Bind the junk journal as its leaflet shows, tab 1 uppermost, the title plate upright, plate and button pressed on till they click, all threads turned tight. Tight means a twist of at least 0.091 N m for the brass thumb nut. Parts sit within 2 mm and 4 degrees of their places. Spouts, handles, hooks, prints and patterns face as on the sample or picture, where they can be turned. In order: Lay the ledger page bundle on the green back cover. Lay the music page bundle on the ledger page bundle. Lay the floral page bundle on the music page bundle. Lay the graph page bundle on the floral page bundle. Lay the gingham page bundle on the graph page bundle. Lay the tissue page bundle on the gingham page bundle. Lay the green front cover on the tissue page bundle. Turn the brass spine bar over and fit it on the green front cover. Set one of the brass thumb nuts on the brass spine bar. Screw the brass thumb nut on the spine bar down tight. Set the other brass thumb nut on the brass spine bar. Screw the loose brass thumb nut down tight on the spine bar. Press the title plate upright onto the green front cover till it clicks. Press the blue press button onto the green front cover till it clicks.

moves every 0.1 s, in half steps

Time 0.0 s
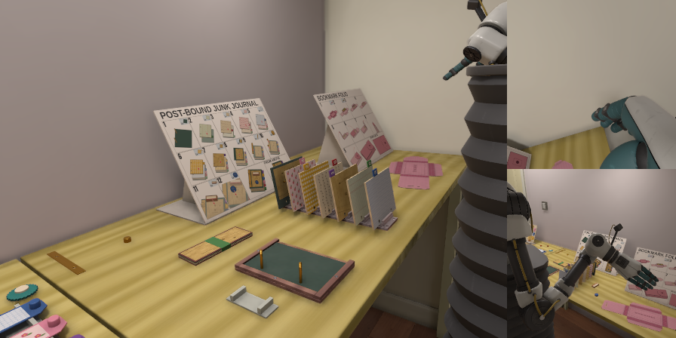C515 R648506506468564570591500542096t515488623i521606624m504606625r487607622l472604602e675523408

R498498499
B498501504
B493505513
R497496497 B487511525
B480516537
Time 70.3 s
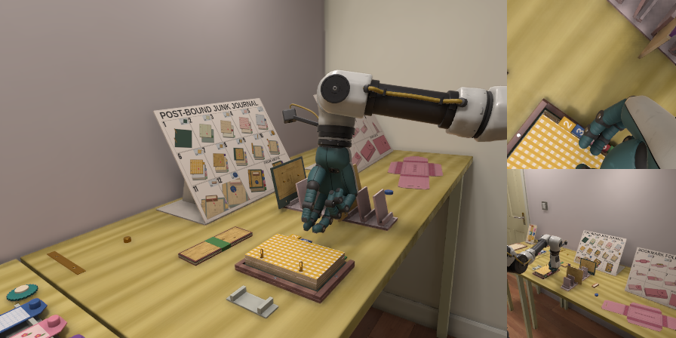C515 R521562391452564439540577550016t515531624i524562625m506563625r490541564l479539556e603514365

R504434506527482488500m500499500r500500502l500500502
R506446513525474494500
R510458520522470497500l501500502
R512466521521468501500
R512468521520466503500
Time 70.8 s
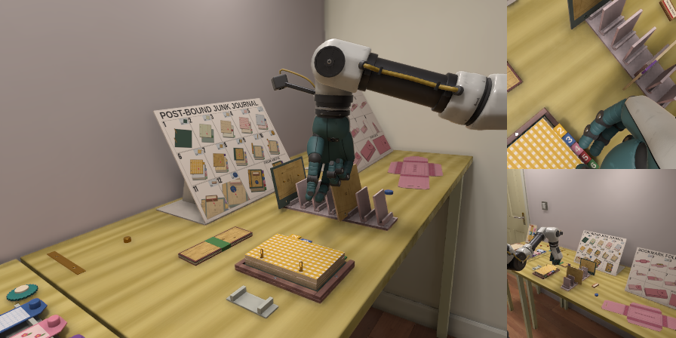C515 R523550396468578447530562573015t515532624i524562625m506562625r490541565l479539559e599512362

R514472522520466503500r500499501
R514472522518466502500
R514474522518466502500
R513474524518466502500
R516476527520466503500
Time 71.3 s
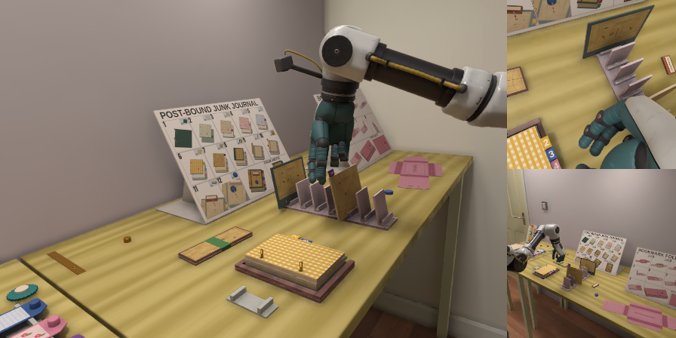C515 R527544403483587454501547588015t515531624i524562625m506562625r490540566l479539560e601513363

R518478527520468503500
R520482528518468502500
R519484530518468502500
R522486533520466503500
R524488534518466502500
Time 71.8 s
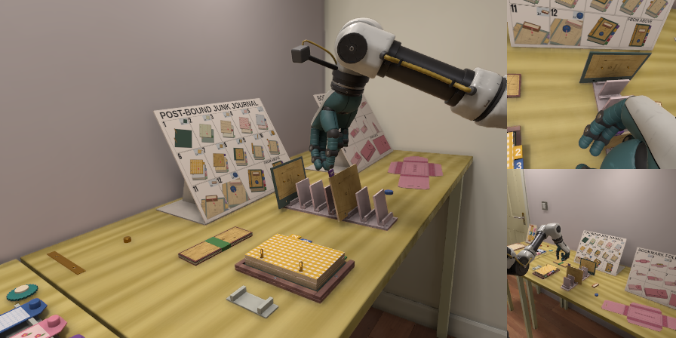C515 R532541412494594466474531591015t515532624i524562625m506562625r490540566l479539560e606515367

R525490538518466502500
R527494539518468502500
R528498541520468503500
R530500542520466503500
R530498542520466505500
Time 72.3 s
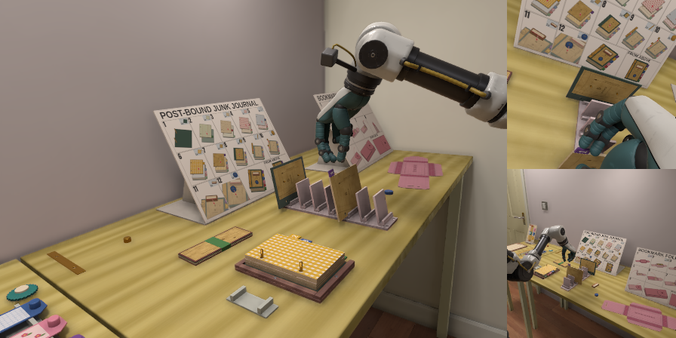C515 R539541422499598479450518585015t515532624i524562625m506562625r490540566l479539560e617518374

R530500542518466504500
R530502542518468502500
R529506539518468502500
R525512532518470502500
R520518522514474503500
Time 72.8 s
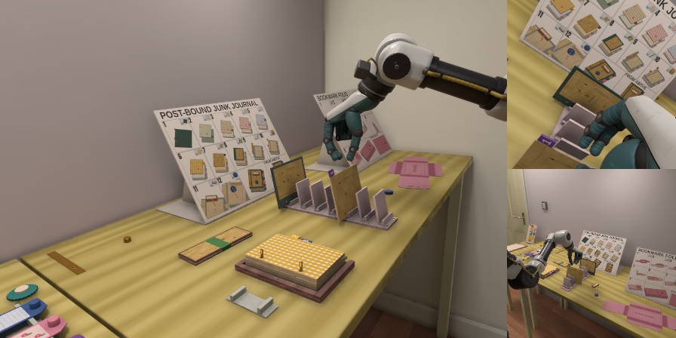C515 R546543434501600497426503567015t515532624i524562625m506562625r490540566l479539560e631517384

R511516510510484501500
R505508504506492502500
hold
R503498499
hold
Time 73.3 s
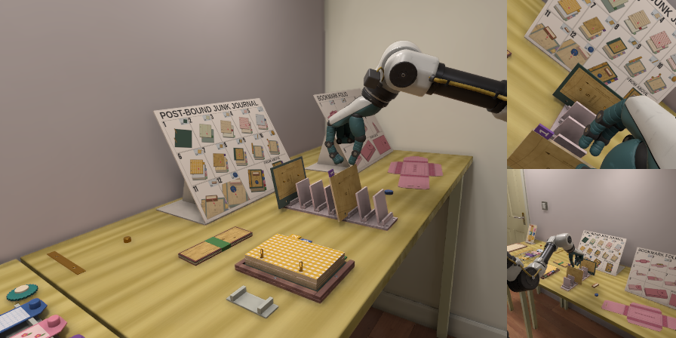C515 R547545436500600500422500562015t515532624i524562625m506562625r490540566l479539560e635517385

hold
hold
R501508496
R501522496
R501526496
R499524496
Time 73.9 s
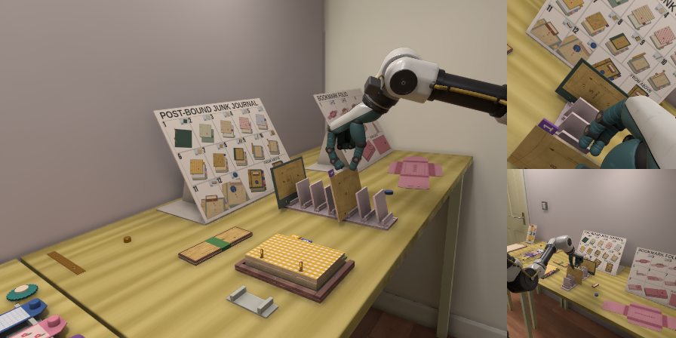C515 R548549435500600500422500563015t515532624i524562625m506562625r490540566l479539560e636518384

R499520496
R501520498
R501510498
R501502498
hold
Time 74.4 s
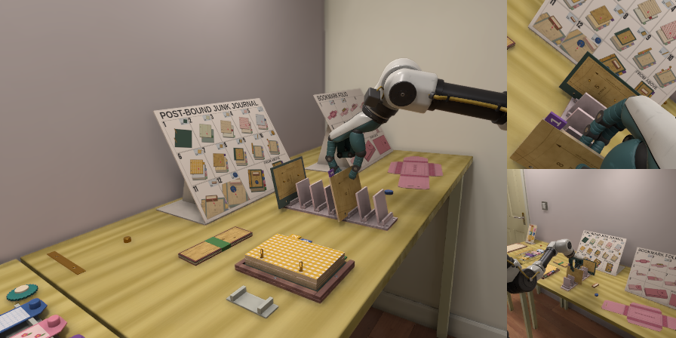C515 R547553435500600500422500563015t515532624i524562625m506562625r490540566l479539560e636519382

hold
Rt500505500i500495500m500495500
R501498498
Rt500505500i500495500m500494500
Rt500504500i500495500m500494500
Rt500504500i500495500m500494500
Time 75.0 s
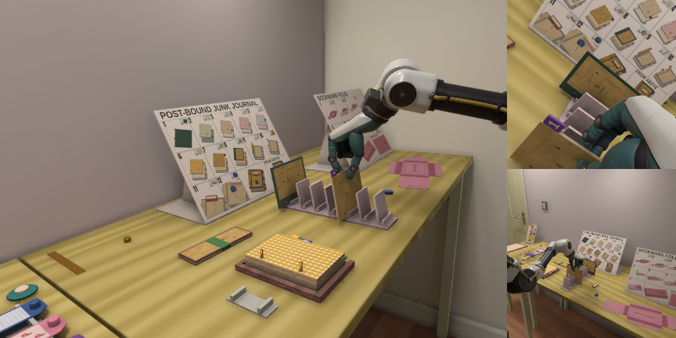C515 R547554435500600500422500563002t515537625i524555626m506554626r490540566l479539560e636519382

Rt500504500i499495500
Rt502516494i498493497m499493496r500501498l500500499
Rt504533483i496486492m499486490r500500497l500500498
Rt507543472i495480488m498480485r500500497l501500497
Rt507541473r500500497
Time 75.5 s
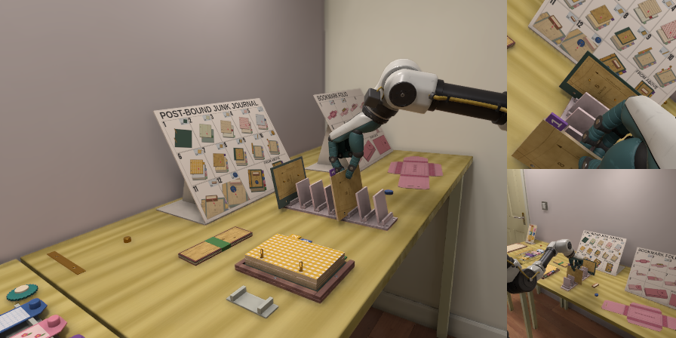C515 R547554435500600500422500562000t515541623i523553625m505553625r490540563l479539557e636519382

Ri495478489m501479487r500500497l501500497
Rt506539475r500500497
Rr500500497l500500498
Rm498478486r500500497l500500498
hold
Rr500501498l500501498
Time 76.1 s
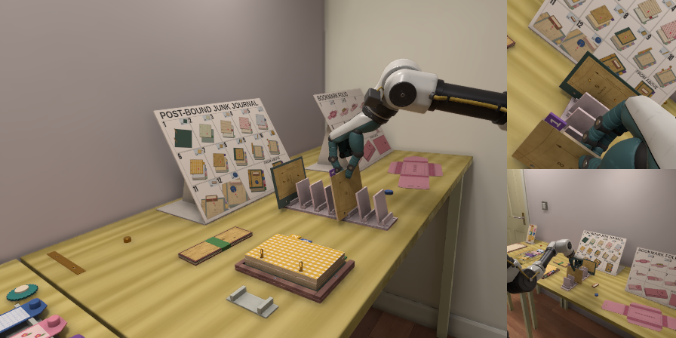C515 R547554435500600500422500562000t515541623i523554625m506553625r491540559l479539553e636519382

R498488499
R496474501
R492452499498502499500r499501499l500501499
R488434498494508498500
R483414494488516498500
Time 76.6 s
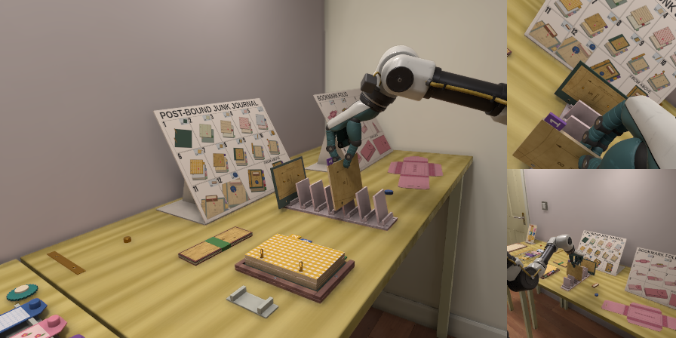C515 R546546435501600498423502564000t515541623i523554625m506553625r490541557l479541551e633517384

R479400488482524498500r500501499l500501499
R476404479478528497500
R469426466476532496500
R464462452476532496500
R460498438476532496500
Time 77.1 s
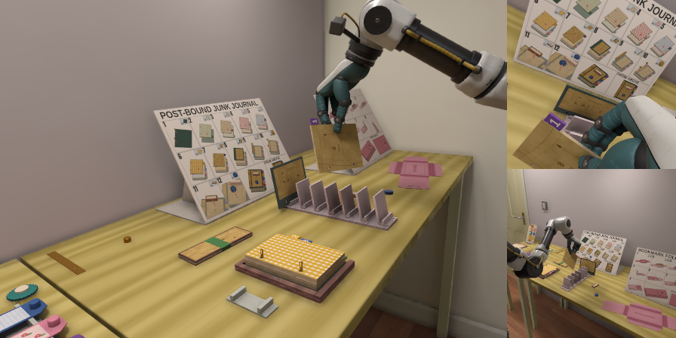C515 R540527430500598481439515578000t515541623i523554625m506553625r490542556l478542551e616513384

R461522429476532496500
R460534425475534498500
R460536427477532499500
R460538427475532498500
R464534433476532496500
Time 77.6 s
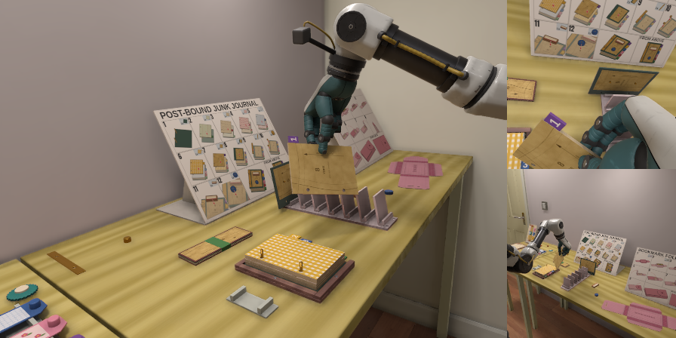C515 R528535410493591460466536587000t515541623i523554625m506553625r490542556l478542551e604513370

R471534442476532496500
R478532452477534499500
R483530463475534498500
R491528471475532498500
R495524477475532498500
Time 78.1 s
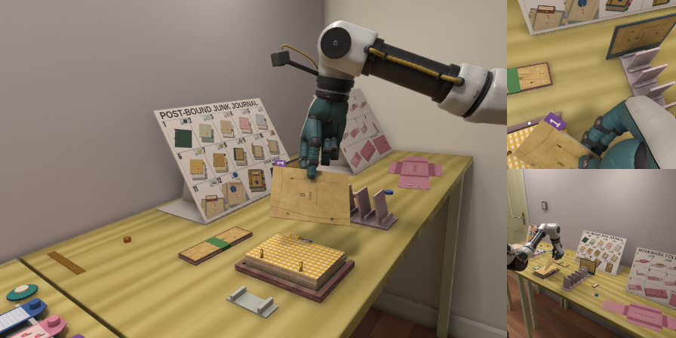C515 R522544398482581444493555583000t515541623i523554625m506553625r490542556l478542551e600512364

R498524482475532498500
R501524485476532496500t505539476r500501500
R504524489478532497500
R505522491475532498500
R506522494475532498500
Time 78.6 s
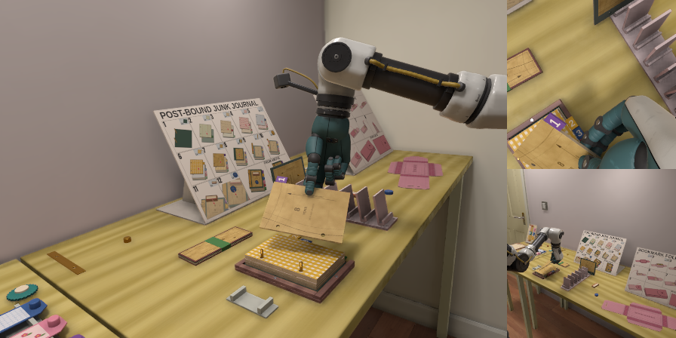C515 R521550395466569436516571568000t515541623i523554625m506553625r490543556l478542551e602513366

R506522494475532498500
R505522491478532497500
R505520491478530497500
R504516493484524499500
R504508495490514499500
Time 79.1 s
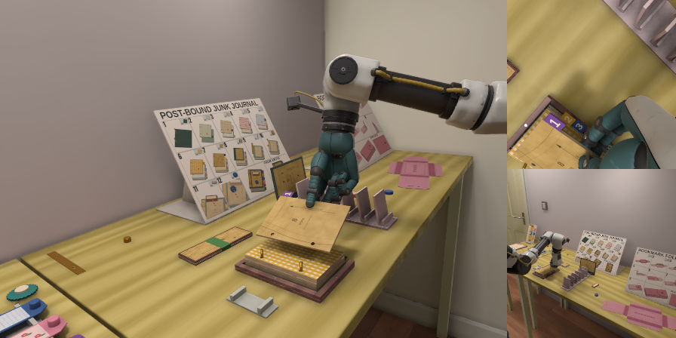C515 R522555393452558434533582548000t515541623i523554625m506553625r490543556l478542551e606515369

R503502497496506501500
hold
R501496498
hold
hold
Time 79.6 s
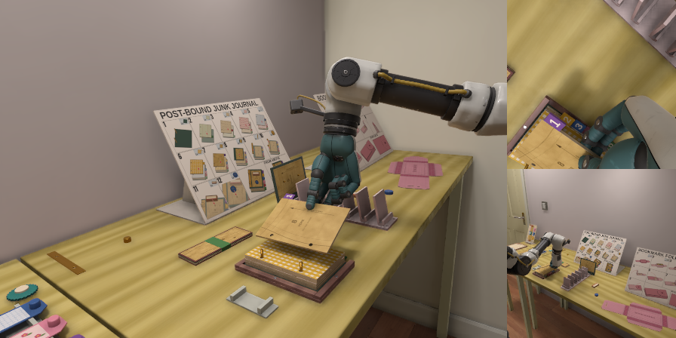C515 R522556393449556435535583544000t515541623i523554625m506553625r490543556l478542551e607515370

R497504490493500508500
R493512485486500516500
R491518482483500519500
R489518483483502519500
R492518487486502516500
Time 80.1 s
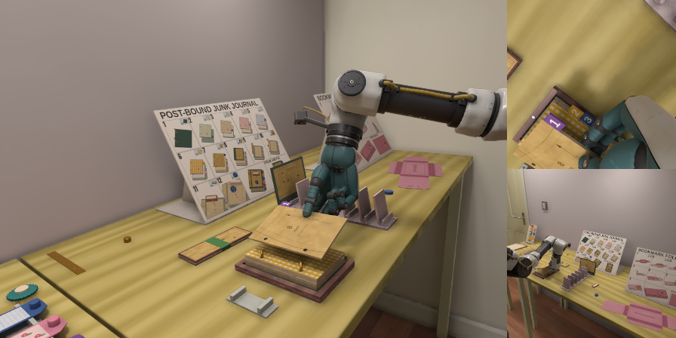C515 R519559390443542430524591534000t515541623i523554625m506553625r490543556l478542551e611516371

R495520490489500513500t504538476
R498520493493500508500
R499516496
R501512498
R501510496
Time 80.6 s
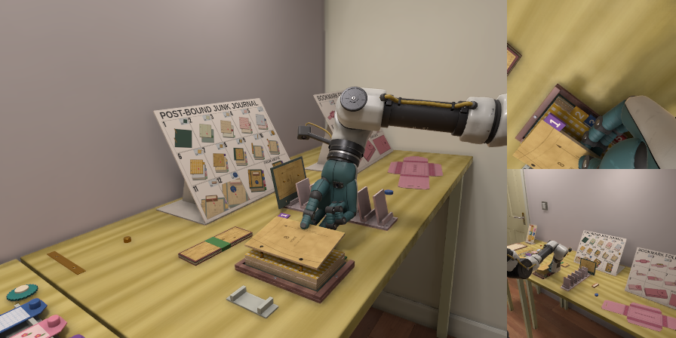C515 R519564389440534428519594529000t515541623i523553625m506553625r490543556l478542551e612517372

R501510498
R503510499
R503504499
hold
hold
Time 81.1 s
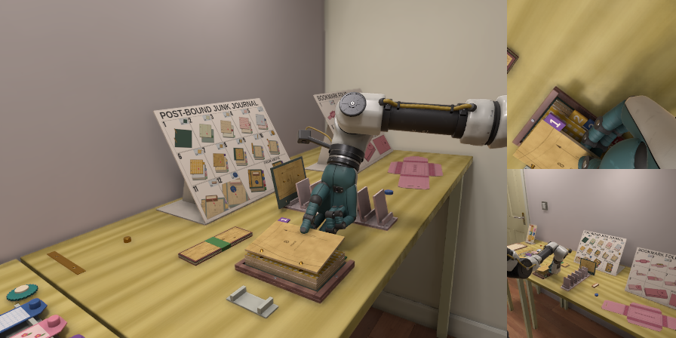C515 R518566389440534428518594529000t515540623i523553625m506552625r490543556l478542551e612516372

R503498499502500494500t501522490i498489495m499489494
R501496496505500491500t500501500i500500501m500500501
R501494496508498488500t500498500i500502500m500502500
R499492496510498489500t500497500i500504500m500504500
R499490496511500487500t499494499i500508499m500509499r500499502l500499501
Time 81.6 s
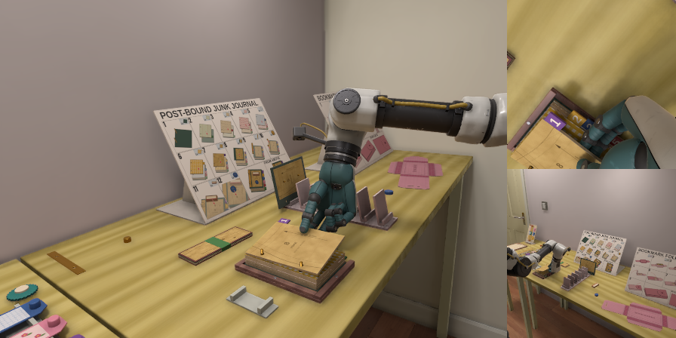C515 R519566389443542429525591534003t515537624i524555625m507554625r490543556l478542551e609516370

R501490498513500487500t499493500m500509500r500498504l501498505
R507490504515500486500t500496500i500504500r500499503l500499504
R511488510518500485500m500501500r500499506l501498504
R508472509521500482500l500499504
R502450505525498481500t500500501r500499505l501499504
